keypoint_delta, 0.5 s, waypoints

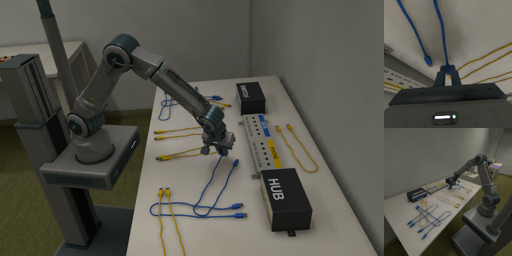R 57 773 1022, 18 92 35, -89 0 45, 13. Base. Camera 816, -4 54 84, 100 8 0

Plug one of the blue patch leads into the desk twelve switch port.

R503439637516499475549499477 B500500500
